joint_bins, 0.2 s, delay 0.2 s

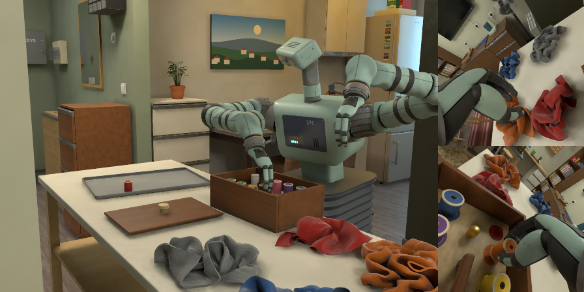R joints 104 22 -73 75 97 -64 36, 548 158 100, 0 2 -100, 50 86 1, 21, tips 13 23 104, 18 56 105, 4 57 105. L joints 111 102 -75 110 113 -94 79, 520 387 261, 0 0 -100, -96 -28 0, 21, tips 12 -23 104, 18 -56 105, 3 -56 105. Torso joints 162. Base. Camera 1515 948 442, -69 -70 -17, -71 70 0

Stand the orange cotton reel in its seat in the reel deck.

126 127 127 129 126 129 129 21 128 128 128 128 128 128 128 128 128 128 128 128 128 128 128 128 67 128 128 128 128 128 128 128 128 128 128 128 128 128
